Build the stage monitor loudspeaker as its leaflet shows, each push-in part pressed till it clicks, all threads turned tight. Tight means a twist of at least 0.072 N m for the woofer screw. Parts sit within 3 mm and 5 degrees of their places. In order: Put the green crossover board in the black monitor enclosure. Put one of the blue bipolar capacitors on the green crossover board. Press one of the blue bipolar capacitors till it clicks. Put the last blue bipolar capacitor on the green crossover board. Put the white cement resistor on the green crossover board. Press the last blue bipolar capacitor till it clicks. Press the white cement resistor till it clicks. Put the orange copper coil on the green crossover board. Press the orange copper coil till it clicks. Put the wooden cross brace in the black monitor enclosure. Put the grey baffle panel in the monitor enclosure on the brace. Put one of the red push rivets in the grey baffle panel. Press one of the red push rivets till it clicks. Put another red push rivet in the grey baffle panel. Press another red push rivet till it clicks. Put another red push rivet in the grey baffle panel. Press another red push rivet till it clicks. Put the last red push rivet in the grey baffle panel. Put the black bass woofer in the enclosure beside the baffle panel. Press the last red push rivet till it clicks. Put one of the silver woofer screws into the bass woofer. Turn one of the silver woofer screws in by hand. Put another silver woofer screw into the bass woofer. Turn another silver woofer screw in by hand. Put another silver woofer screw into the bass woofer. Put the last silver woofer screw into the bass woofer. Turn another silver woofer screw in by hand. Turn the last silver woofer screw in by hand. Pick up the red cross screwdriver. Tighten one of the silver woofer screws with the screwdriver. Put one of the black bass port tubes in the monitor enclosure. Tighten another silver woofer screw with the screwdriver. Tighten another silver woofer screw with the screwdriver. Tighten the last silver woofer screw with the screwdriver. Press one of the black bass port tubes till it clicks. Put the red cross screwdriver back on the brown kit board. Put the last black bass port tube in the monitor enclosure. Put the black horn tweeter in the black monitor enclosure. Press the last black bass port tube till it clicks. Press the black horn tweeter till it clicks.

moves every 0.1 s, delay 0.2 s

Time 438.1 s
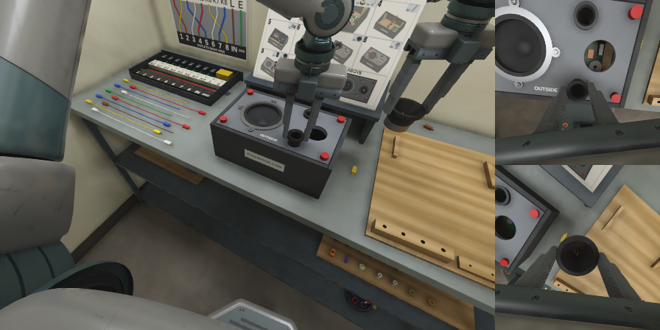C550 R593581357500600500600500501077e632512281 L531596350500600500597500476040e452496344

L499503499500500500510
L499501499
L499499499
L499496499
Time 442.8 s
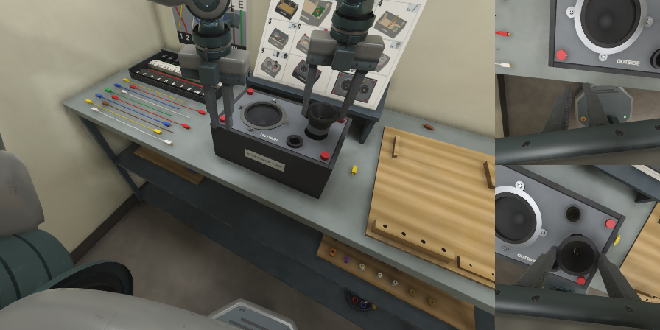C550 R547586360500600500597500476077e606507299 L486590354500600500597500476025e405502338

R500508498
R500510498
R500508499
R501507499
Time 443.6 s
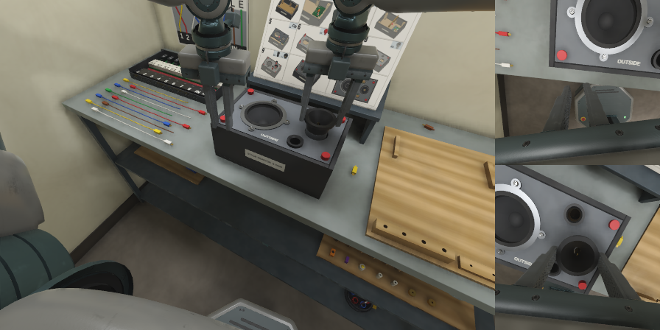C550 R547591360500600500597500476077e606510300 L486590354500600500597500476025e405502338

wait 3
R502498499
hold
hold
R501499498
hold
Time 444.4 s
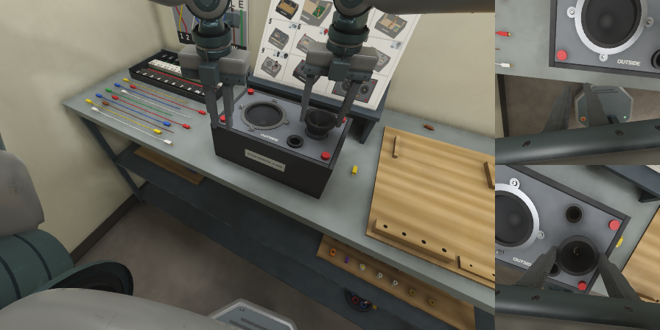C550 R547591360500600500597500476077e606510300 L486590354500600500597500476025e405502338

hold
R500504498
R500510498
R500517499
R501520499
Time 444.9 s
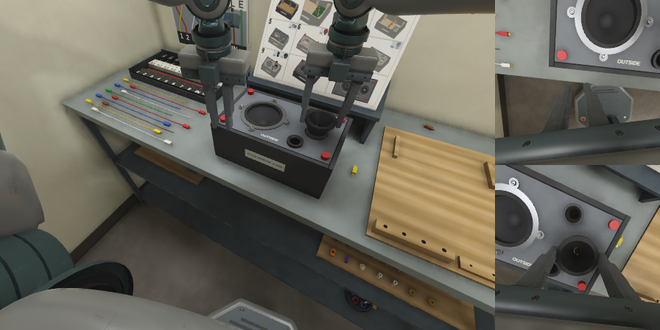C550 R547592360500600500597500476077e606510300 L486590354500600500597500476025e405502338

R501517499
R501513499
R500507499 L500499498
R500503498500500500510
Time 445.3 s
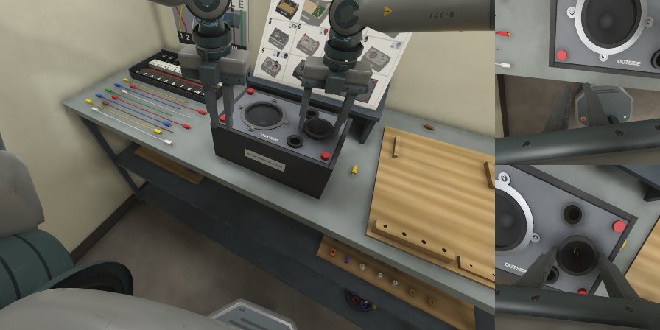C550 R547599360500600500597500476077e607513301 L486590354500600500597500476025e405502338

R500500498500500500509
hold
hold
R501500499
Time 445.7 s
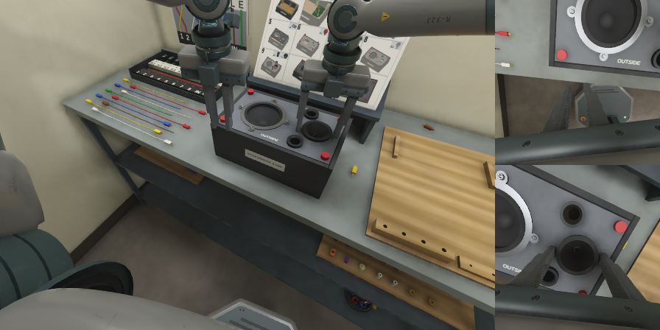C550 R547600360500600500597500476086e607514302 L486590354500600500597500476025e405502338

R501497499
R501493499
R501490499
R500488499
hold
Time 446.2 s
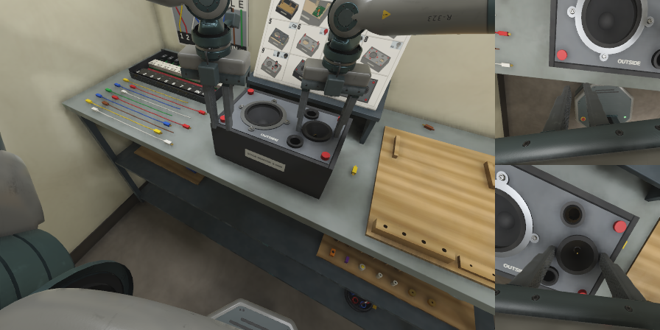C550 R547599360500600500597500476086e607514302 L486591354500600500597500476025e405502338

R500495498
hold
R501499499500500500473
R501499499
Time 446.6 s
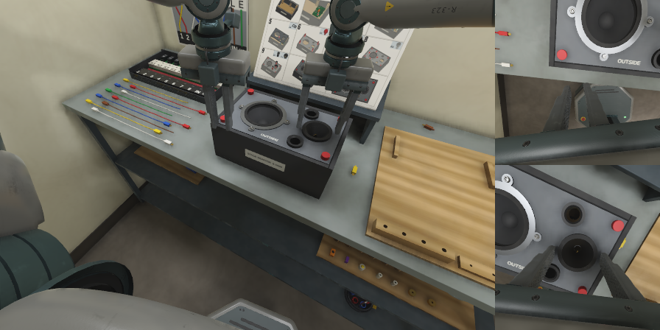C550 R547596360500600500597500476086e607513301 L486590354500600500597500476025e405502338

hold
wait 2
R501502499
R501506499
R501508498
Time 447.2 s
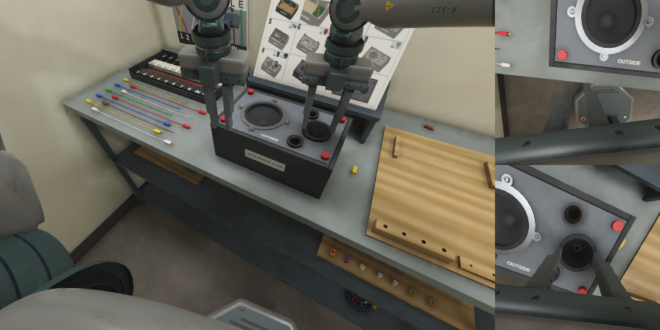C550 R547596360500600500597500476059e607513301 L486590354500600500597500476025e405502338

R500509498
R500511498
R500515498
R500517498
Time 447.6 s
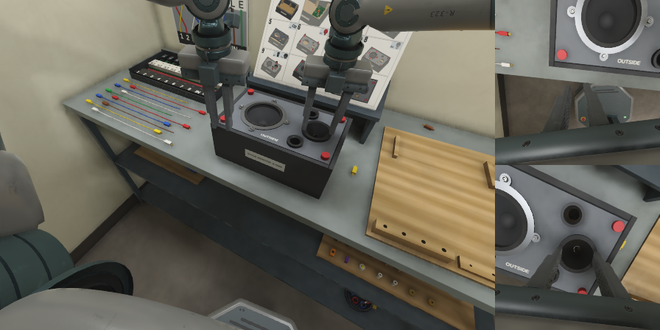C550 R547598360500600500597500476059e607514302 L486590354500600500597500476025e405502338

R501519498
hold
hold
R500510498 L499496495
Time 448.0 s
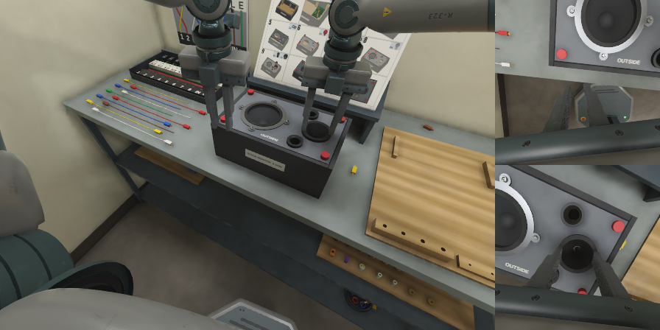C550 R547598361500600500597500476059e607514303 L486591355500600500597500476025e405502339

R500499498e499497499 L496492487
R502480496e499487495 L491485474
R504461492 L487480465
R512451480 L488480464
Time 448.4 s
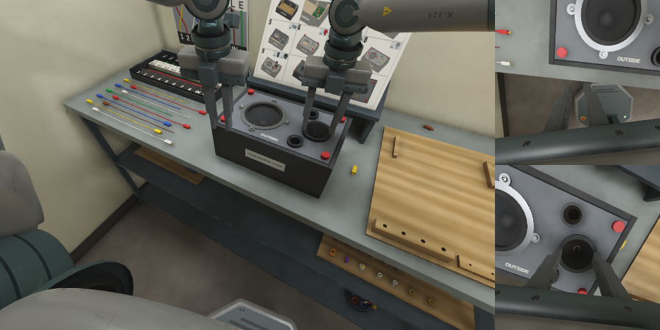C550 R547598360500600500597500476059e607514302 L485590353500600500597500476025e404502338

R521457466 L490485471
R530475455 L496492483
R535490451
R536499448
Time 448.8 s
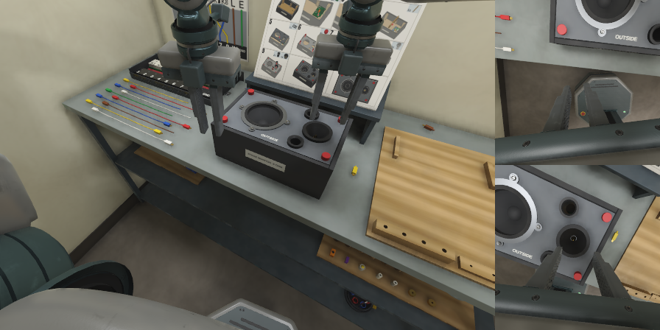C550 R551585355500600500597500476059e611506295 L481584342500600500597500476025e399499332

R536501447
R535501446e540498457
R535500446
R536500446
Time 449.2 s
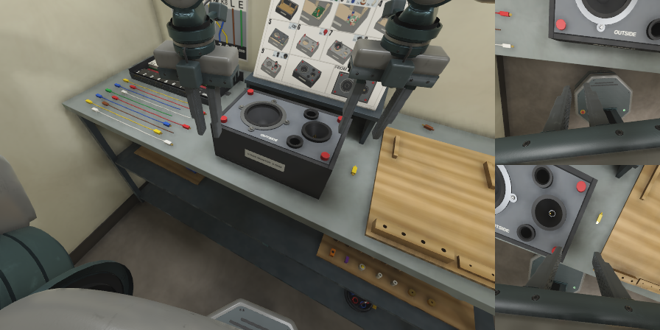C550 R563582337500600500597500476059e626503281 L481583340500600500597500476025e398498332

R536501447
R536502447
R534501450e532510451
R528500458e525508458
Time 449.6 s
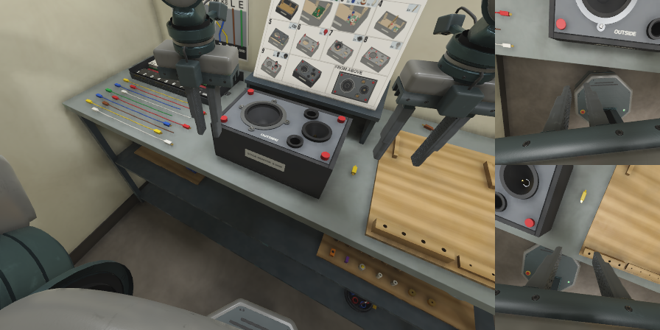C550 R575582319500600501597500476059e640503265 L481583340500600500597500476025e398498332

R520500469
R511500482
L499500500
hold
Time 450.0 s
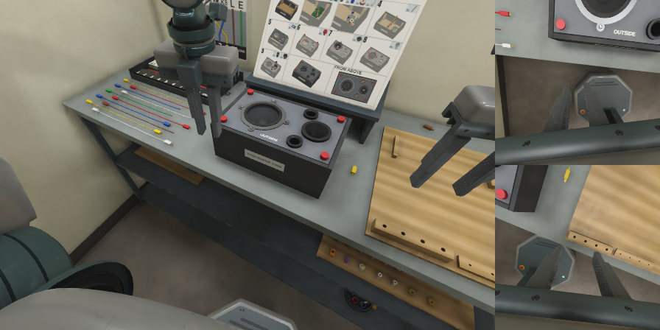C550 R585583305500600501597501476059e650506249 L481583340500600500597500476025e398498332

hold
hold
hold
hold
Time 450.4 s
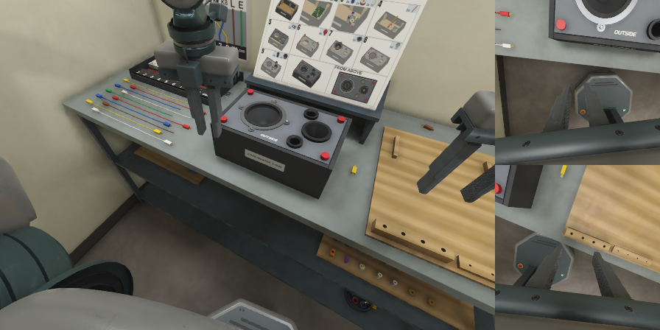C550 R587583302500600500597500476059e651507247 L481583340500600500597500476025e398499332

hold
hold
hold
hold
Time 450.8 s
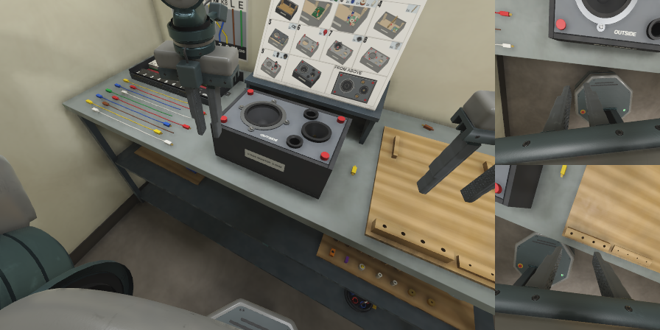C550 R587583302500600500597500476059e651507247 L481583340500600500597500476025e398499332

hold
hold
hold
